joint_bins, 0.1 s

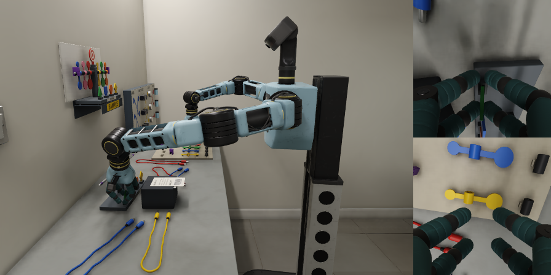R joints 106 55 -111 101 -83 80 24, 486 -256 100, 0 0 -100, -94 -33 0, 21, tips 19 -18 131, 19 18 131, -19 18 131, -19 -18 131. L joints 87 53 -99 64 -69 69 10, 589 341 54, 14 -32 -94, 99 10 11, 3, tips 19 10 131, 19 -10 131, -19 -7 130, -19 7 130. Torso joints 694. Base. Camera 171 1157 470, 16 -96 -24, -99 -17 0

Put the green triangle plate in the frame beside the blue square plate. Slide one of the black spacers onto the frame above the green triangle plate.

128 128 128 128 128 128 128 47 128 128 128 128 128 128 128 128 128 128 128 128 129 128 128 130 127 127 131 7 128 128 128 128 128 128 128 128 128 128 128 128 128 128 128 128
